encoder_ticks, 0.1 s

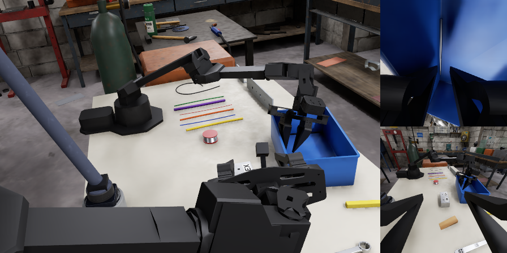R joints 12 -19 133 82 66 67, 315 -228 253, 13 95 -28, 99 -11 7, 66. L joints 33 64 21 28 99 -59, 493 74 53, -32 -35 -88, 95 -15 -28, 20. Camera 197 -656 584, 5 87 -50, 99 -12 -11
2184,1834,3558,2983,2800,2805,66,2424,2774,2290,2370,3171,1372,20

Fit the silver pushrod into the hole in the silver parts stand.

2184,1834,3558,2983,2800,2805,66,2421,2812,2235,2401,3236,1408,20
